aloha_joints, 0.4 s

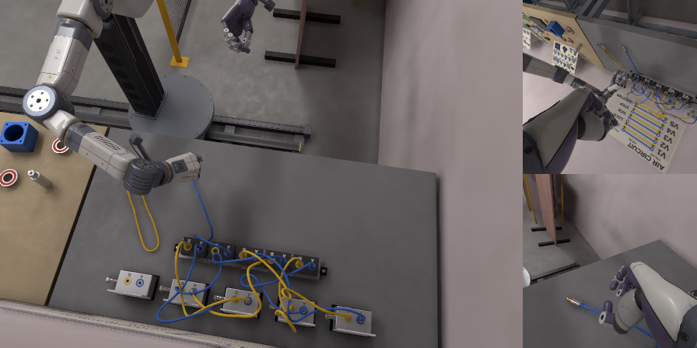R joints 5 82 -5 73 123 -79 -57, 437 -550 117, -15 21 -97, 76 65 3, 11, tips 17 29 106, 18 65 108, 6 43 74, -10 40 66, -21 39 60. L joints 101 10 -99 86 -22 18 5, 539 -250 332, 53 -84 4, 72 48 50, 0, tips 12 -51 120, 19 -47 124, 3 -52 125, -13 -51 122, -28 -53 109. Torso joints 709. Base. Camera 790 -933 1184, -12 37 -92, 96 28 -1
[1.769, 0.171, -1.731, 1.508, -0.388, 0.310, 0.083, 0.00, 0.012, -0.051, 0.120, 0.019, -0.047, 0.124, 0.003, -0.052, 0.125, -0.013, -0.051, 0.122, -0.028, -0.053, 0.109, 0.094, 1.431, -0.087, 1.271, 2.139, -1.376, -0.989, 0.11, 0.017, 0.029, 0.106, 0.018, 0.065, 0.108, 0.006, 0.043, 0.074, -0.010, 0.040, 0.066, -0.021, 0.039, 0.060, 0.709, 0.000, 0.000, 0.000]

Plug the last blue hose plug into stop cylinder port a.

[1.770, 0.169, -1.732, 1.505, -0.388, 0.311, 0.084, 0.01, 0.018, -0.067, 0.112, 0.020, -0.036, 0.118, 0.005, -0.043, 0.121, -0.013, -0.052, 0.122, -0.027, -0.053, 0.109, -0.321, 1.412, 0.185, 1.364, 2.174, -1.243, -1.041, 0.11, 0.017, 0.028, 0.106, 0.018, 0.065, 0.108, 0.006, 0.044, 0.074, -0.010, 0.040, 0.066, -0.021, 0.039, 0.060, 0.708, 0.000, 0.000, 0.000]
